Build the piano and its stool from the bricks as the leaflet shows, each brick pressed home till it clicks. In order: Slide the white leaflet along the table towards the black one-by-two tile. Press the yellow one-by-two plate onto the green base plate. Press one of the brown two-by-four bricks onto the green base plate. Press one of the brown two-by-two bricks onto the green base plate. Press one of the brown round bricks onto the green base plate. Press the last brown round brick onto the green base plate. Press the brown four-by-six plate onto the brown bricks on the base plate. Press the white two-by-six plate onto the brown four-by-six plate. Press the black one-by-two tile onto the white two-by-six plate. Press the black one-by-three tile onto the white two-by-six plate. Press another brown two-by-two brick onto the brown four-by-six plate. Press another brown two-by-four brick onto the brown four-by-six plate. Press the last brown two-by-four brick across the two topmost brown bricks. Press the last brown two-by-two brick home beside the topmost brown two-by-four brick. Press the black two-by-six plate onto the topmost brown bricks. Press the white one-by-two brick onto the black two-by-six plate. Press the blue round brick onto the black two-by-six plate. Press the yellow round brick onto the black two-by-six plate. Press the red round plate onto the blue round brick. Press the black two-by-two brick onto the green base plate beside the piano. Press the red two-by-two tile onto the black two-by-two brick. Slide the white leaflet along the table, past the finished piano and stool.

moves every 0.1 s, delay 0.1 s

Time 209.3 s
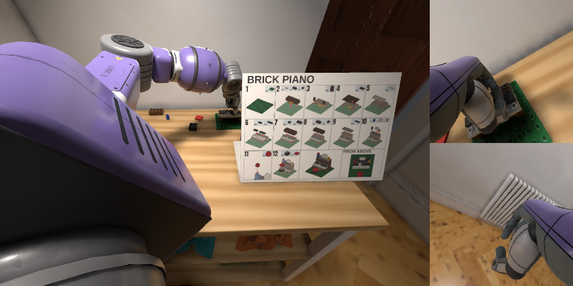C540 R631516165501600500598500482007t517531607i518563608m506544574r490540566e546486127 L522588409513599502501502400000t517459606i519448608m507456574r490460566e454523345 E560540

L499513501t501495497i501507497m500500497r500500497
L499514500
L499516500t500497500i500503500m500500497r500500497
L499519500m500500497r500500497
Lm500500497r500499498
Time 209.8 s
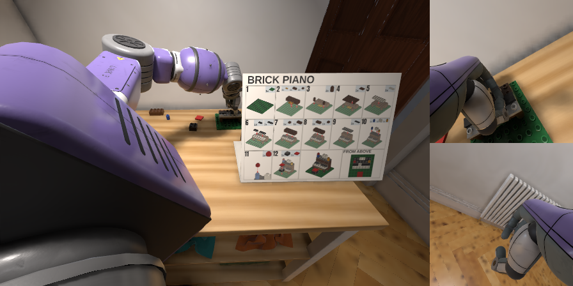C540 R631516165501600500598500482007t517531607i518563608m506544574r490540566e547487128 L523589410514599502501502400000t518461604i519449606m507456571r490460563e454523345 E560540

hold
L501502502500500500500
hold
hold
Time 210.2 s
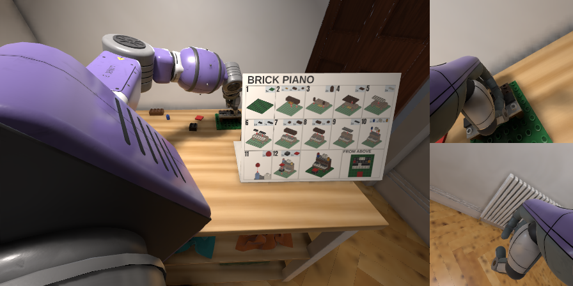C540 R631517165501600500598500482007t517531607i518563608m506544574r490540566e547487128 L523589410514599502501502400000t517461604i519449606m507456568r490459561e454523345 E560540

Lt501496499i501504499r500500499
Li501504498m500500499r500499499
Lt501495498i501505498m500500498r500499498
L500503501t501497499i500503499m500500499r500500499
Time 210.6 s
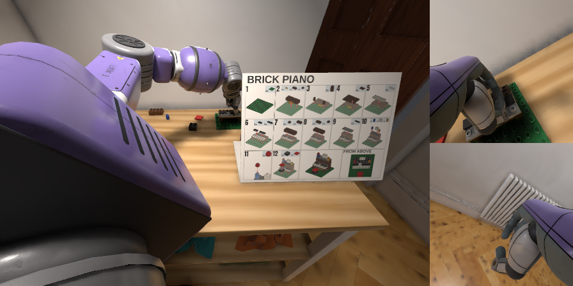C540 R631516165500600500598500482007t517531607i518563608m506544574r490540566e546486127 L523588410514599502501502400000t517460605i520449607m507456567r490458560e454523345 E560540

L502501502500500499500t500505501i499493501m500500503r500501502
L503496501501502499500t500513501i498483501m499500506r500501505
L502490499501506500500t499514500i497481500m500502505r500501506
L502488494500513501500t500512500i498487500m500501504r500501505
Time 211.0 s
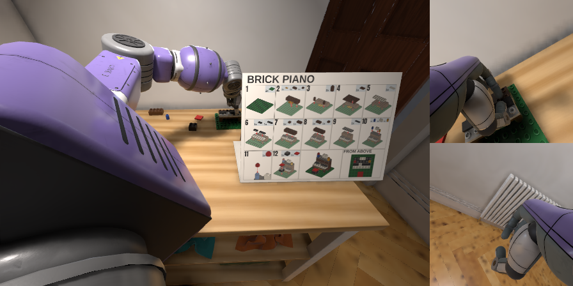C540 R631516165500600500598500482007t517531607i518563608m506544574r490540566e546486127 L524587410515599503499503400006t517468606i518438608m506456571r490459563e454522344 E560540

L503491489500522502500t500507501m500500503
L503495486500527502500t500503501
L503498486500529502500
L504499488501529501500
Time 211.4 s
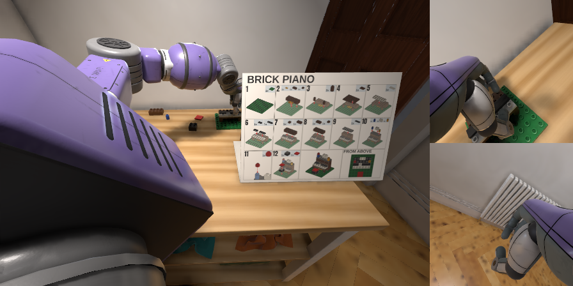C540 R631516165500600500598500482007t517531607i518563608m506544574r490540566e546486127 L525584406513599499471503404019t517477607i517429608m506457574r490460566e448524343 E560540

L503500489501529501500
L503500489501529502500
L503501489501529502500
L503501489501529501500
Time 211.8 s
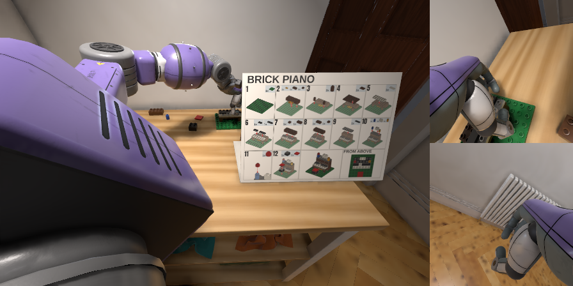C540 R631516165500600500598500482007t517531607i518563608m506544574r490540566e546486127 L526584400508600495429503430019t517477607i517429608m506457574r490460566e445525342 E560540

L503501490501528501500
L503501490501529501500
L503501489502529501500
L503501489502529501500
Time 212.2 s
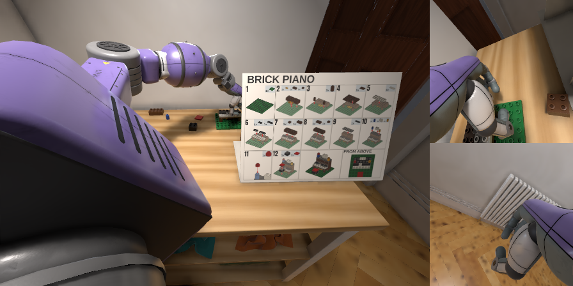C540 R631516165500600500598500482007t517531607i518563608m506544574r490540566e546486127 L527584395504600494406502467019t517477607i517429608m506457574r490460566e447525343 E560540

L503501490502529501500
L503501490502530501500
L503501489502529500500
L503501489501528500500
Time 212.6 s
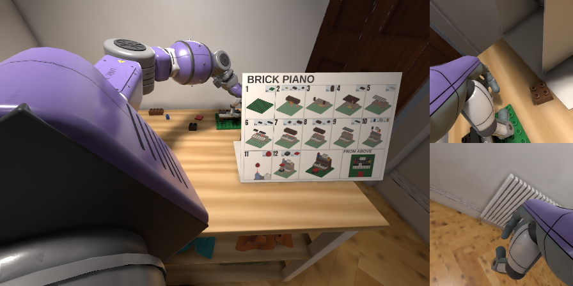C540 R631516165500600500598500482007t517531607i518563608m506544574r490540566e546486127 L528584391501600496400501510019t517477607i517429608m506457574r490460566e454525345 E560540

L503501489501529500500
L503501488502529500500
L503501487502528500500
L504501486502529500500
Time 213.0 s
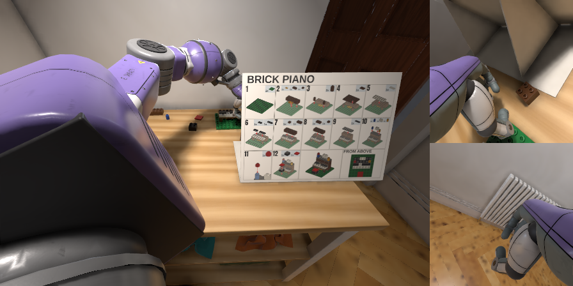C540 R631516165500600500598500482007t517531607i518563608m506544574r490540566e546486127 L529585386501600498411501546019t517477607i517429608m506457574r490460566e464525346 E560540

L504503485502529500500
L503506486501525500500
L503510489501517500500
L502511493500510500500
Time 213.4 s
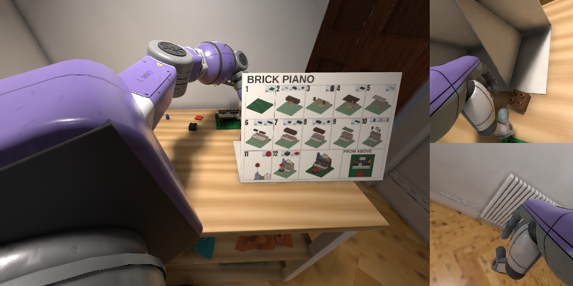C540 R631516165500600500598500482007t517531607i518563608m506544574r490540566e546486127 L531587380501600501440500580019t517477607i517429608m506457574r490460566e474526346 E560540

L501506497
L500502499
hold
hold
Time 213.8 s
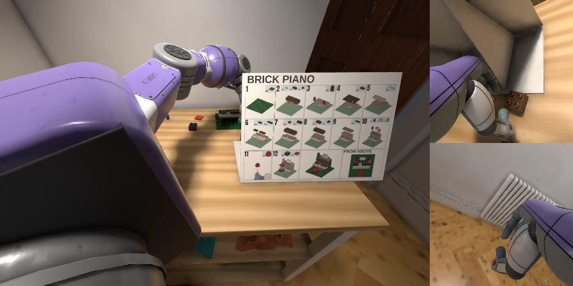C540 R631516165500600500598500482007t517531607i518563608m506544574r490540566e546486127 L532589378501600500445500583019t517477607i517429608m506457574r490460566e476527346 E560540

hold
L495505495
L491510491500500501500
L492512493
L496511496
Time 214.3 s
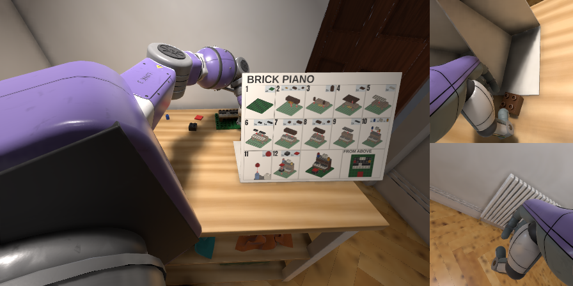C540 R631516165500600500598500482007t517531607i518563608m506544574r490540566e546486127 L530591376500600501445500583019t517477607i517429608m506457575r490460566e472527346 E560540

L498507498
hold
hold
hold
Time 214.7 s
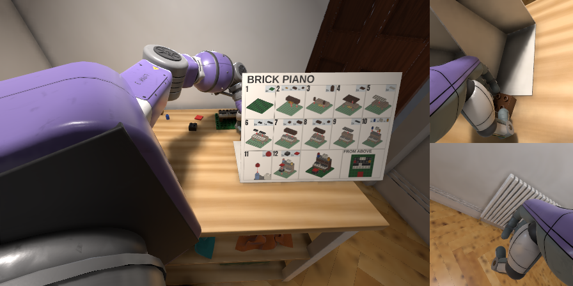C540 R631516165500600500598500482007t517531607i518563608m506544574r490540566e546486127 L528594375500600500445500583019t517477607i517429608m506457574r490460566e471528346 E560540

Lt501495500i501505500
hold
Li500505500
Lt500501499i500501499
Lt500498498i501503498m500500498r500499498
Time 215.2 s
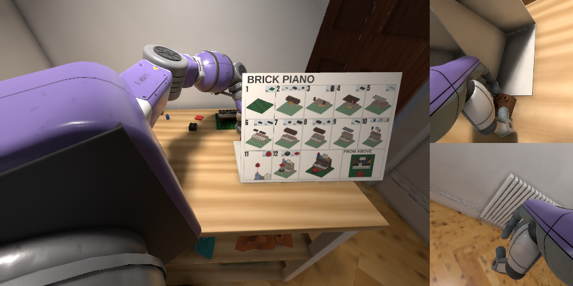C540 R631516165500600500598500482007t517531607i518563608m506544574r490540566e546486127 L528594375500600500445500583015t517475607i517432608m506457574r490460566e471528346 E560540

Lt500495498i501505498m500500497r500500497
L500499500m500500497r500500497
L500497500t500494498i500506498m500500497r500500497
L498492503500498501500i501506498m500500497r500500497
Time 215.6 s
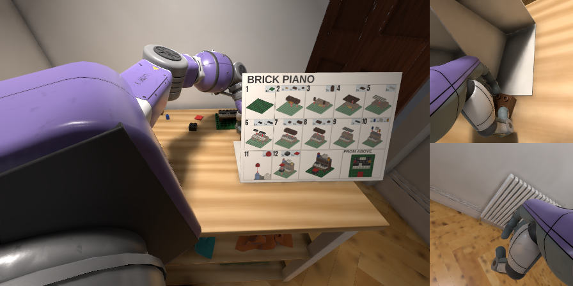C540 R631516165500600500598500482007t517531607i518563608m506544574r490540566e546486127 L528594375500600500445500583015t517475607i517432608m506457572r490460564e471528346 E560540

L495486508499494501500m500500497r500500497
L492483514499487501500m500500497r500500497
L490484520500478500500
L489488522500473500500m500500497r500499497
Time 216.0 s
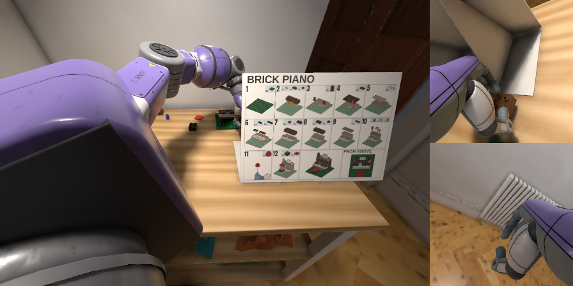C540 R631516165500600500598500482007t517531607i518563608m506544574r490540566e546486127 L526588379499600499436500577015t517475607i518432608m506457568r490460560e469526346 E560540

L489491521500471500500
L490493520500470500500m500500497
L490494519501470500500m500499498r500499499
L491495518501471500500
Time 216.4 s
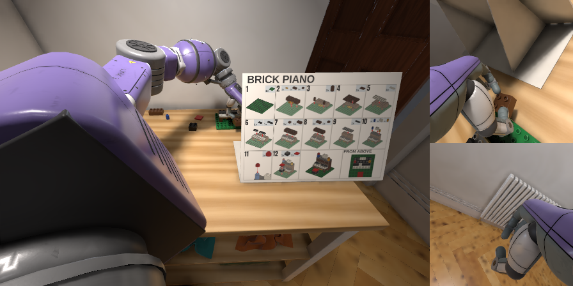C540 R631516165500600500598500482007t517531607i518563608m506544574r490540566e546486127 L522584388499600499410500543015t517475607i518432608m506456565r490459557e458525345 E560540

L491495518500471500500
L491495517500471499500m500499499r499499499
L491495517501471500500
L491494518501471500500
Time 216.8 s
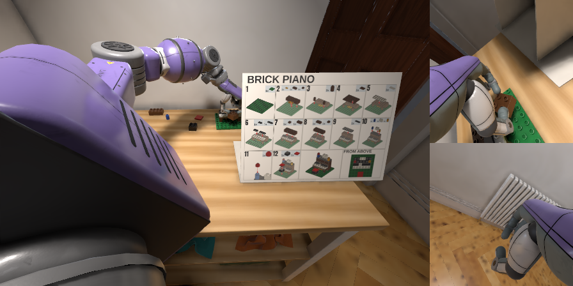C540 R631516165500600500598500482007t517531607i518563608m506544574r490540566e546486127 L518582396499600499400499501016t517475607i518432608m506455563r490458556e448525343 E560540

L491494518500471500500
L491494519500470500500
L490494521501470500500
L489496523501472500500
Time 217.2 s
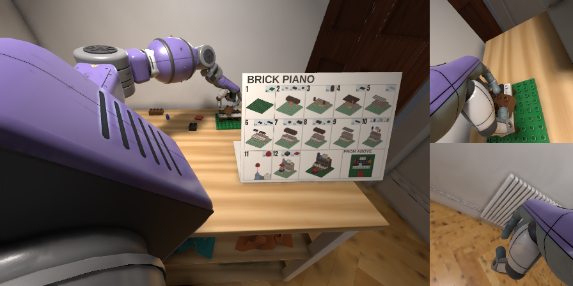C540 R631516165500600500598500482007t517531607i518563608m506544574r490540566e546486127 L514579404499600499410499457016t517475607i518432608m506455563r489457556e442526342 E560540

L486500527500472500500
L488506523500479500500e505501502
L494514513
L497515505
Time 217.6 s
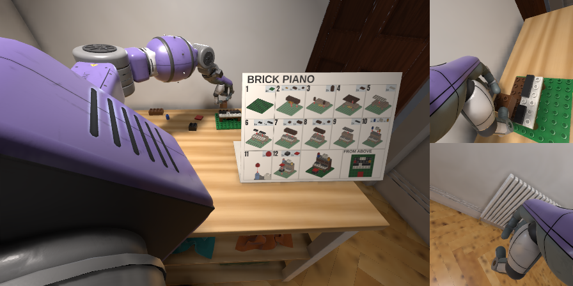C540 R631516165500600500598500482007t517531607i518563608m506544574r490540566e546486127 L509579414500600499432500427016t517475607i518432608m506455563r489457556e443526342 E560540

L500508501
hold
L500500500
hold
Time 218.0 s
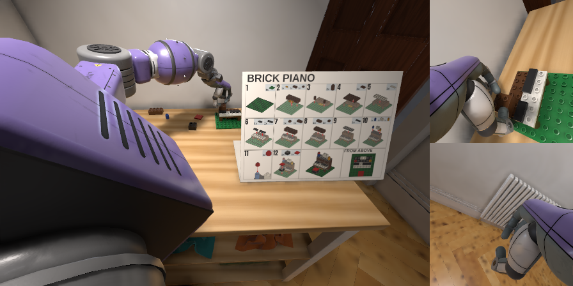C540 R631515165500600500598500482007t517531607i518563608m506544574r490540566e546486127 L508583415500600500433500426016t517475607i518432608m506455563r489457556e443526342 E560540

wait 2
L500500500500499500500
hold
L499500499500500500500
hold
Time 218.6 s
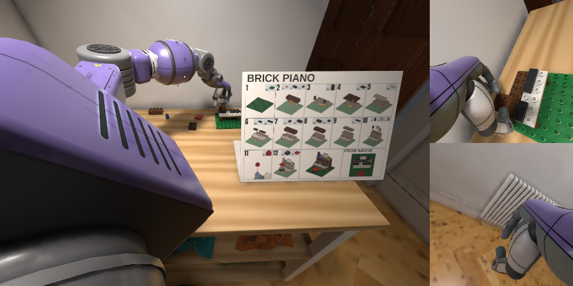C540 R631515165500600500598500482007t517531607i518563608m506544574r490540566e546486127 L508583415500600500434500425016t517475607i518432608m506455563r489457556e443526342 E560540

hold
hold
L501500498
L502500497
L501501498
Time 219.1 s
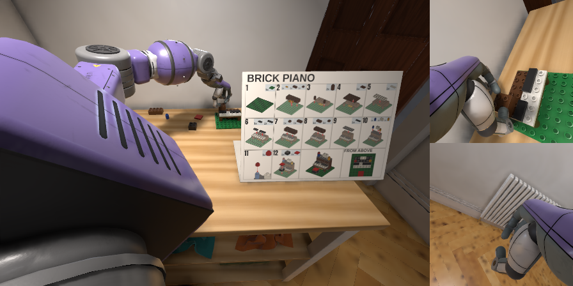C540 R631515165500600500598500482007t517531607i518563608m506544574r490540566e546486127 L508583415500600500434500425016t517475607i518432608m506455563r489457556e443526342 E560540

L500502499
hold
hold
hold
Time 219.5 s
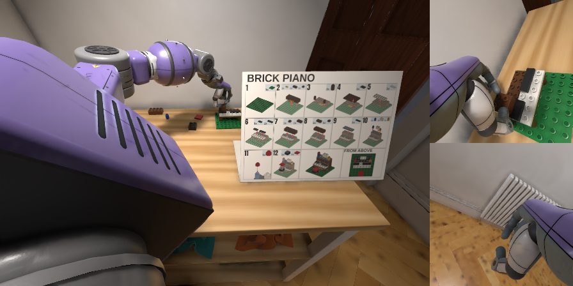C540 R631515165500600500598500482007t517531607i518563608m506544574r490540566e546486127 L508583414500600500434500425016t517475607i518432608m506455563r489457556e442526342 E560540

L500501500
L500501499
L500502499
L500503499
L500504500
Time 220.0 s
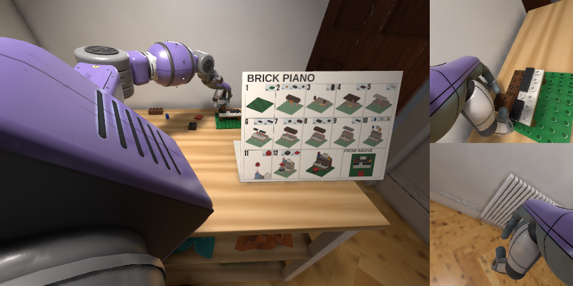C540 R631515165500600500598500482007t517531607i518563608m506544574r490540566e546486127 L508584414500600500434500425016t517475607i518432608m506455563r489457556e442527342 E560540

L500504500
L500505500
L500507500
L500509500
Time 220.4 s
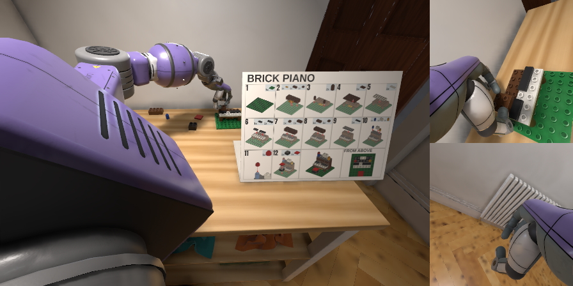C540 R631516165500600500598500482007t517531607i518563608m506544574r490540566e546486127 L508585414500600500433500425016t517475606i518432608m506455563r489457556e442527342 E560540

L499510500
L499511500
L499512500
L499514500
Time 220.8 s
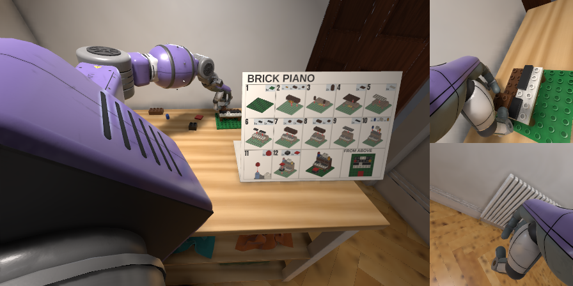C540 R631516165501600500598500482007t517531607i518563608m506544574r490540566e546486128 L508586414501600500434501425016t517475606i518432607m506455563r489457556e443527342 E560540

L499517500
L499518500
hold
hold
L499508500499500500500t500497500i500504500
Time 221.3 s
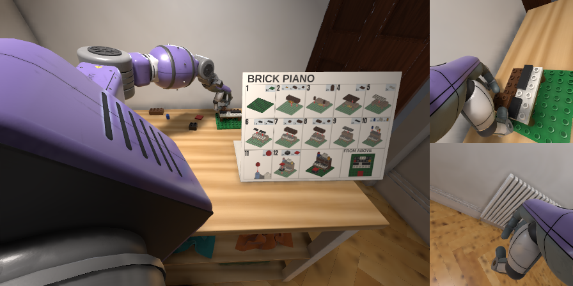C540 R631516165501600500598500482007t517531607i518563608m506544574r490540566e546486128 L509586415501600501434501425016t517475605i518431606m506455563r489457556e443527343 E560540

L500501500t500500501i500501500
L500499500500500500500t500501500i500499500
L500499500t500502500i500498500
L500497499t500503499i500497500
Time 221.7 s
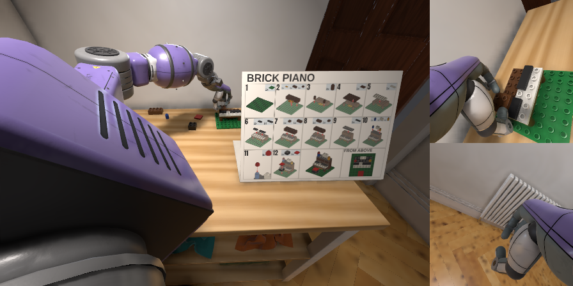C540 R631515165500600500598500482007t517531607i518563608m506544574r490540566e546486127 L508585414501600500434501425017t516475606i517431606m506455563r489457556e442527341 E560540

L499494499t500503500i500497500m500501503r500501503
L495489498500498500500t500503501m500502507r500501505
L488486494499496501500i499498501m500502507r501501505
L478484481498493500500m500500507r501501506
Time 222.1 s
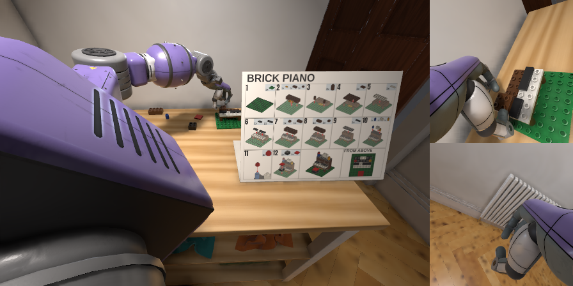C540 R631515165500600500598500482007t517531607i518563608m506544574r490540566e546486127 L507583413501600500435501424021t516479605i517428606m506456566r489458558e440528341 E560540

L470484469498491500500m500500505r500501505
L465486464498489500500r500501504
L462489463498487500500e467535473
L460493463498486500500e470531471
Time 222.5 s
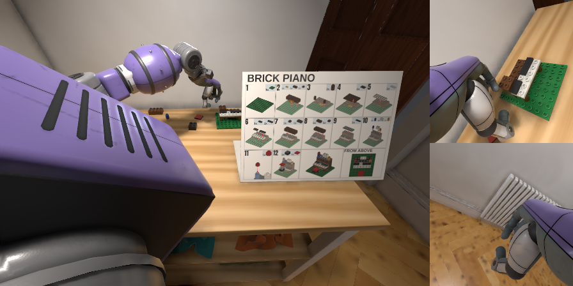C540 R631515165500600500598500482007t517531607i518563608m506544574r490540566e546486127 L495576402501600498445499416023t517480606i516427607m506457573r490459565e426540333 E560540

L459495463497486500500e474529470
L458497464497487500500e477526469
L459499465497487500500e479522468
L456501465497486501500e480520466
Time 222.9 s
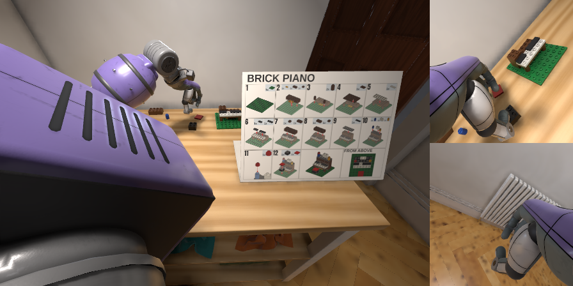C540 R631516165500600500598500482007t517531607i518563608m506544574r490540566e546486127 L478573386503600496463498407023t517480606i516427607m506457574r490460566e414553320 E560540

L456503468497487501500e482518465
L455505469497486501500
L455507470498486501500
L454509471498486501500
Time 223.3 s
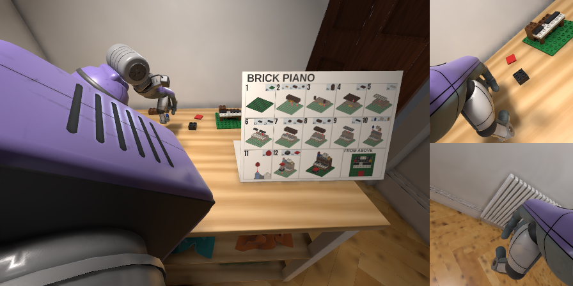C540 R631515165500600500598500482007t517531607i518563608m506544574r490540566e546486127 L458574372504600494484495401023t517480606i516427607m506457574r490460566e406562304 E560540

L453511472498486501500
L453513473499486501500
L453513473500486501500
L454514473500486501500
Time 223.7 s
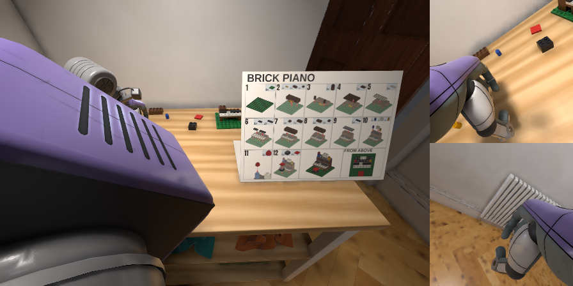C540 R631515165500600500598500482007t517531607i518563608m506544574r490540566e546486127 L438579359505600494506494400023t517480606i516427607m506457574r490460566e402569284 E560540

L456514473500485502500
L456514472501485502500
L457513471502485501500
L457511468502484501500
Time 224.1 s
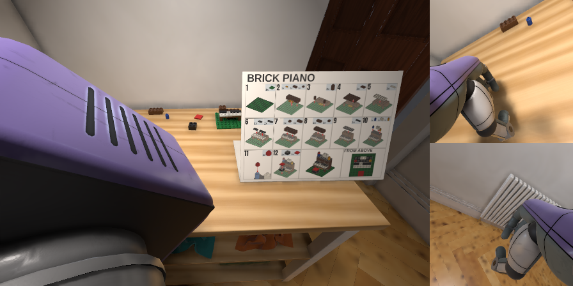C540 R631515165500600500598500482007t517531607i518563608m506544574r490540566e546486127 L418585347504600497528495404023t517480606i516427607m506457574r490460566e403573264 E560540

L458508466502483502500
L459504464501481502500
L460500463501481502500e514502468
L461497463501481502500e518511480
